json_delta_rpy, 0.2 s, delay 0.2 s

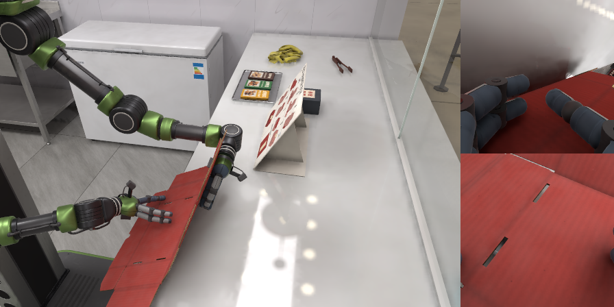R 500 80 824, 87 40 -29, 48 -82 31, 126, tips 0 -77 144, 12 74 147, -12 73 146. L 655 53 899, -22 -73 -64, 30 -68 67, 15, tips 0 16 145, 12 -16 147, -12 -16 147. Base. Camera 905 -691 1661, -19 78 -60, 98 22 -1

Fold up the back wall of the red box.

{"right": {"position": {"x": 1.6, "y": -0.1, "z": -1.6}, "rotation": {"roll": -0.3, "pitch": 8.0, "yaw": 0.4}, "grip": 0.94, "thumb": {"thumb_x": 0.0, "thumb_y": 1.3, "thumb_z": 1.0}}, "left": {"position": {"x": -0.2, "y": 0.2, "z": -13.2}}}
